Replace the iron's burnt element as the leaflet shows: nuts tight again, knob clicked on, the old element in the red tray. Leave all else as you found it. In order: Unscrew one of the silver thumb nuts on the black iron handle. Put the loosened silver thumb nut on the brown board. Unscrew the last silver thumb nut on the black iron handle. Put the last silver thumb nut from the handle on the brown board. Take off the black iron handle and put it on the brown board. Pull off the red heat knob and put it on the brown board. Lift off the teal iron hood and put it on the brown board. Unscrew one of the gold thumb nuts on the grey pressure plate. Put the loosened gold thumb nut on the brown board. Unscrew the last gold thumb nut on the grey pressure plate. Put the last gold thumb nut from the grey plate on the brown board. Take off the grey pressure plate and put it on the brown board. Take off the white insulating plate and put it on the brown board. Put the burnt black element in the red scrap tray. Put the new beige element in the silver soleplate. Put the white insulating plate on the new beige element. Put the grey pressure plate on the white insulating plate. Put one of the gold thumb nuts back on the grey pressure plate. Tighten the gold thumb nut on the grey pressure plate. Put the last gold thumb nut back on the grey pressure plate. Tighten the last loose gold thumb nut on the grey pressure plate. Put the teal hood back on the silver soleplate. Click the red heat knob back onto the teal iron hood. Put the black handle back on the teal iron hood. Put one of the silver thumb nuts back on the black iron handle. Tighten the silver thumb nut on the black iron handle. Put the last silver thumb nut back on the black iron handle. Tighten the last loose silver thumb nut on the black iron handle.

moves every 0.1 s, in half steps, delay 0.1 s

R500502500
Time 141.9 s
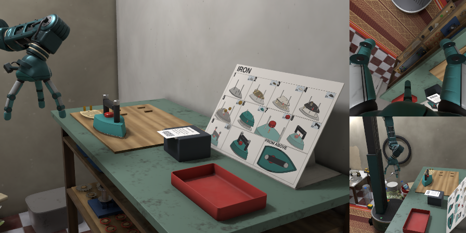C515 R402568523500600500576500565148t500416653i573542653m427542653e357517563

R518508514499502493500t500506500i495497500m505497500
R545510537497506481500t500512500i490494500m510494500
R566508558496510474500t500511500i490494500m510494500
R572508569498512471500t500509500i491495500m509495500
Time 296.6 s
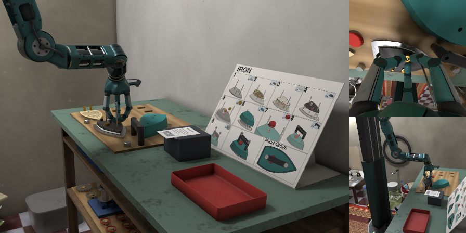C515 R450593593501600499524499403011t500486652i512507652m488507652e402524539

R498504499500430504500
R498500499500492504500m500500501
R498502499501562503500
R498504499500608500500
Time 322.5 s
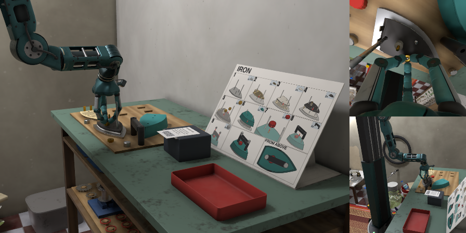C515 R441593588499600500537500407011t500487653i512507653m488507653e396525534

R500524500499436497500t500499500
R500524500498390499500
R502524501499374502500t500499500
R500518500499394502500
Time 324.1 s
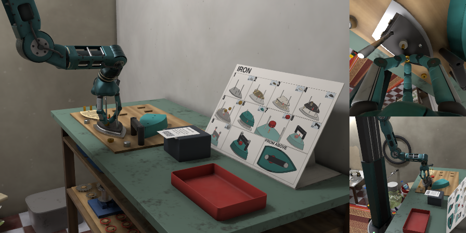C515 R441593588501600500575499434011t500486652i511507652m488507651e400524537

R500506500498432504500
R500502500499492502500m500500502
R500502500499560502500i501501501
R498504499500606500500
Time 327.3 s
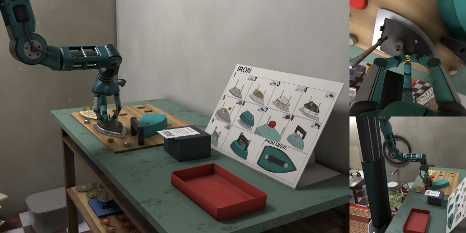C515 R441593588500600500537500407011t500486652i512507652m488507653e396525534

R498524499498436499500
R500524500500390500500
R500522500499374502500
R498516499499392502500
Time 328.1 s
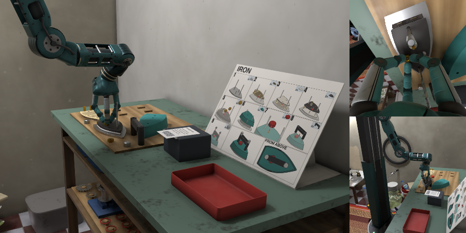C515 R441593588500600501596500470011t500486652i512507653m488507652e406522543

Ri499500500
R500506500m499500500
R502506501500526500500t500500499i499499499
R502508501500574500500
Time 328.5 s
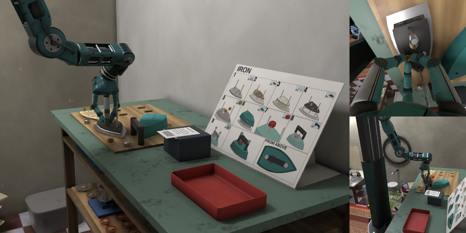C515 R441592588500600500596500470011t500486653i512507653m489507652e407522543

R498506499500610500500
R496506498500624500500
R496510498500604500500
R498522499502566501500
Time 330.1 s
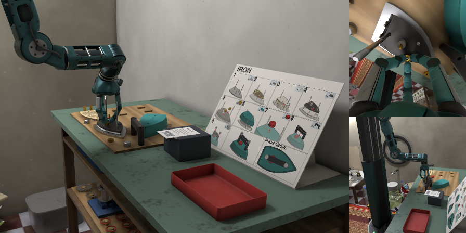C515 R441592588500600499549500413011t500487653i512507653m488507653e398525536

R500526500501504498500
R500524500498436499500
R500522500498390499500i500500501
R500522500499374502500t500500501
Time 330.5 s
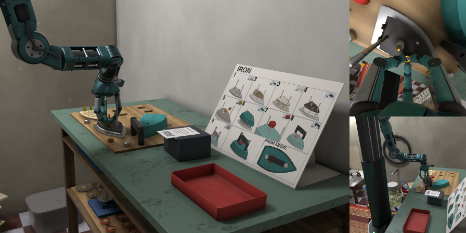C515 R441593588501600500559499419011t500486652i512507652m487507652e397525535

R500516500499394502500
R498504499499432502500
R500500500499492502500t500499501
R500502500499560502500m501499500
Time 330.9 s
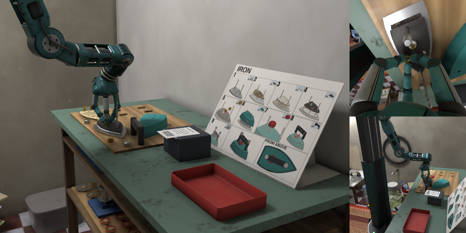C515 R441593588501600500594499467012t500486652i512507653m488507652e406522542

R498504499500606500500
R497504497500622500500
R496510498502602501500
R497522501502564501500
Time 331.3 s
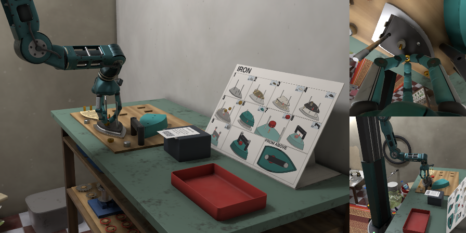C515 R441592588500600499549500413011t500486653i512507653m488507652e398525536

R501526503501504498500
R500524500498436499500t500501499
R500524500498390499500
R500524500499374502500m500500501
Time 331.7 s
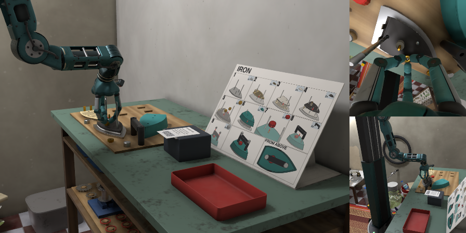C515 R441593588501600500567499426011t500486652i512507652m488507652e400524537

R500518500499392502500
R500506500499432502500
R500502500499492502500
R500502500499560502500t500501500m500500501
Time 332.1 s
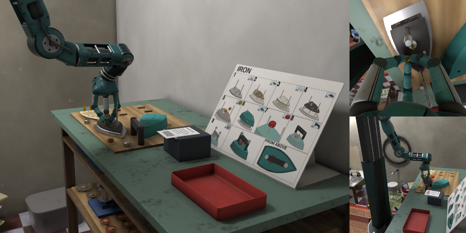C515 R441593588501600500594499467011t500486652i512507652m488507652e406522542

R498504499500606500500
R497504497502622501500t500500501
R496510498502602501500t500499500
R499522502502564501500
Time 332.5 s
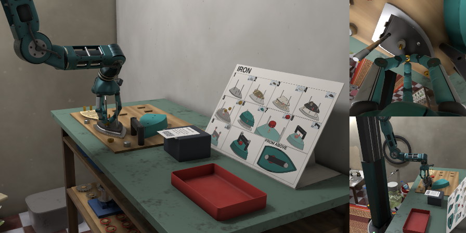C515 R441592588500600500549500413011t500487653i512507653m488507653e398525536

R501526503501504498500
R500524500500436500500m501500499
R500524500498390499500
R500524500497374501500
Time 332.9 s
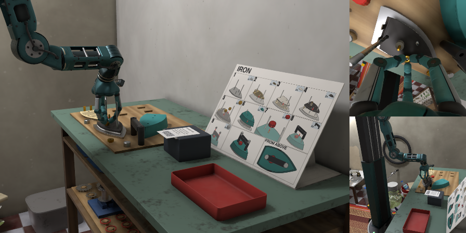C515 R441593588501600500567500426011t500486652i511506651m487507652e400524537

R498516499499392502500t500500501
R498506499498430504500m502499500
R498500499498492504500
R498502499499560502500i501501502
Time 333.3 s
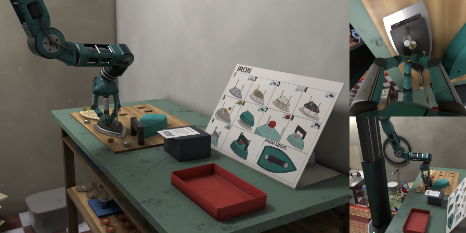C515 R441593588500600500594500467011t500486653i512507652m487507652e406522542

R498504499500606500500i500500501
R497504497500622500500i499500500
R498510499500604500500
R500522500503566499500m499500500
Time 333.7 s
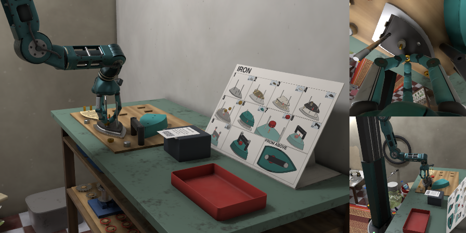C515 R441592588500600500549500413011t500486653i512507653m489507652e398525536

R500526500501504498500i500500499
R498526499498436499500
R500524500498390499500
R500524500499374502500m499500502
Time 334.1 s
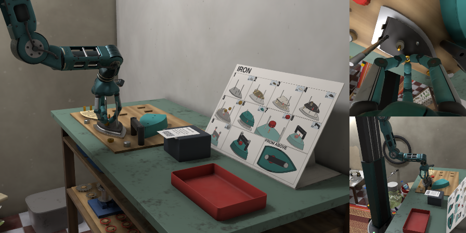C515 R441593588501600500558499419011t500486653i512507652m488507651e397525535

R500518500499392502500i500500501
R500506500498430504500
R500502500499466502500t500500499
R500502500499486502500m499501502
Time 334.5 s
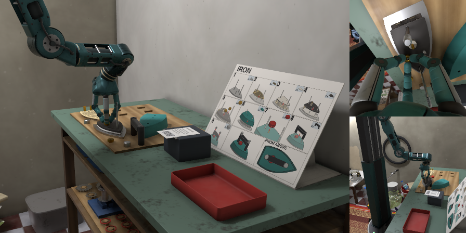C515 R441592588500600500595500468011t500486653i512507652m488507652e406522542

hold
hold
R498506499500498500500t500500501m500500499
R500506500500526500500
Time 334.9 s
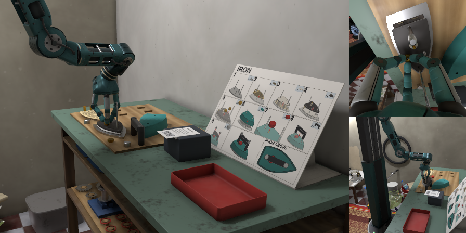C515 R441592588500600500596500471012t500486652i512507653m487507654e407522543

R500508500500574500500
R500506500500610500500
R499506497500624500500
R498510499501604498500
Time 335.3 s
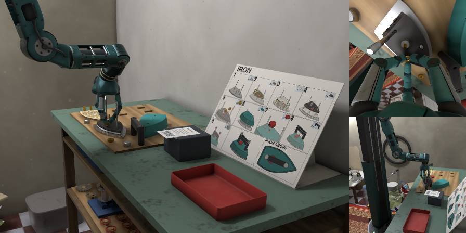C515 R441592588500600499566500425011t500486653i512507653m488507653e401524538

R498522499503566499500
R500526500501504498500
R498524499500436500500
R500524500498390499500
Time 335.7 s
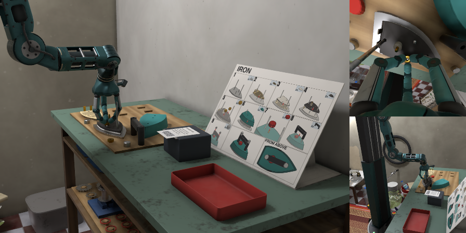C515 R441593588501600500541500409011t500486653i512507652m487507652e395526533

R500524500499374502500m501499501
R500516500498392504500
R498506499498430504500
R500502500499492502500
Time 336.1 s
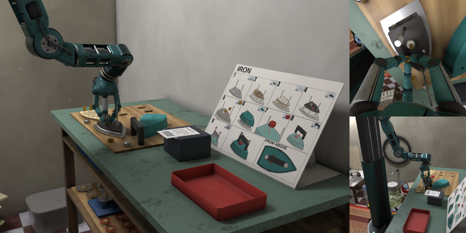C515 R441593588500600500593500463011t500486653i512507652m488507653e405522542

R500502500500560500500
R500504500500606500500
R496506498500622500500
R496512498500604500500
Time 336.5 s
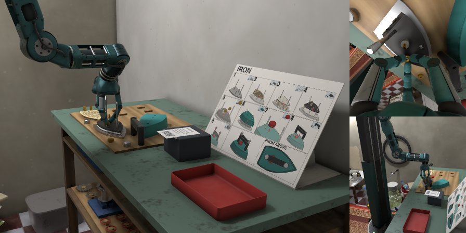C515 R441592588500600500567500425011t500486653i512507653m488507653e401524538

R498522499502566501500
R500526500501504498500
R500526500500436500500
R500526500498390499500
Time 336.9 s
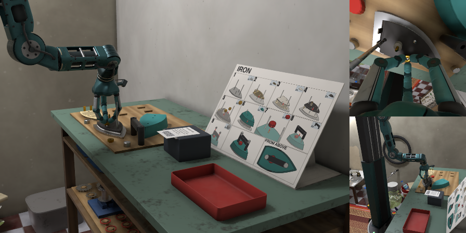C515 R441593588501600500541500409011t500486653i512507652m488507652e395526533

R502524501499374502500
R500518500499392502500m499500500
R500508500499432502500
R500502500499492502500
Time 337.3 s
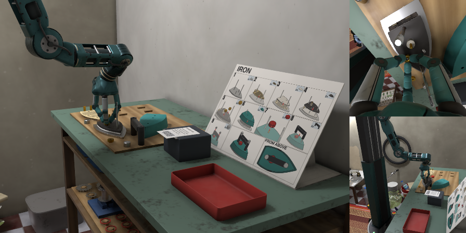C515 R441593588501600500594499466011t500486653i512507652m488507652e406522542

R500502500499560502500
R498504499500606500500
R497504497500622500500
R496510498502602501500
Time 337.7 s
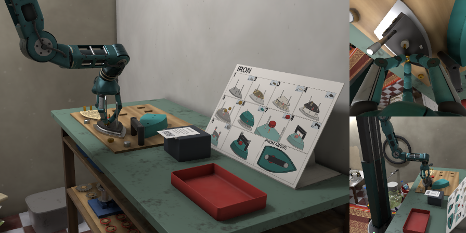C515 R441592588500600499558499418011t500486653i512507653m488507652e398525536

R497522501502566501500
R500526500500504500500
R498524499498436499500
R498524499498390499500m501500501
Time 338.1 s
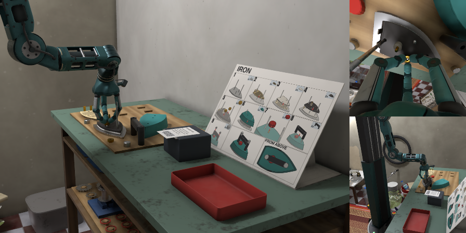C515 R441593588500600501541500409011t500486653i511507652m487507652e395526533

R500524500499374502500
R498518499498392504500
R498506499499430502500i501501502
R500502500499492502500
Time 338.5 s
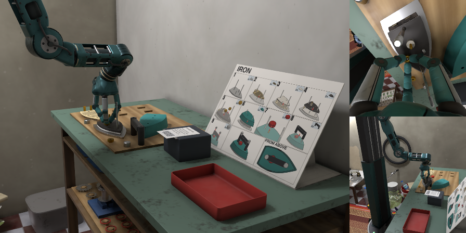C515 R441593588501600501594499466011t500486653i512507652m488507652e406522542

R500504500499560502500
R499504497500606500500
R495504496500622500500i500500499m501499500
R496510498500602500500
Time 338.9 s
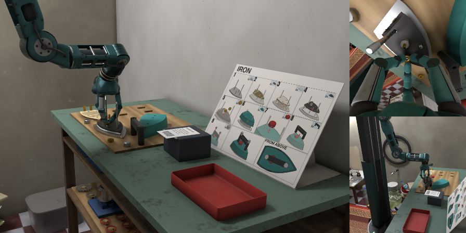C515 R441592588500600500566499425011t500486653i512507653m488507653e401524538

R499522502502564501500
R501526503501504498500
R500524500500436500500i500500501
R500524500498390499500
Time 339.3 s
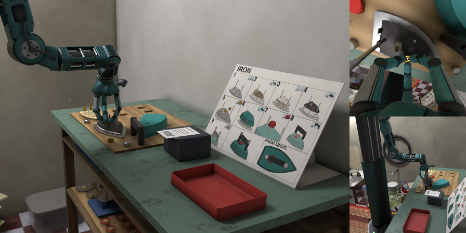C515 R441593588501600500541500409010t500487652i512507651m488507653e395526533

R500524500499374502500
R497518501499392502500
R498506499498432504500m500500499
R498502499499492502500
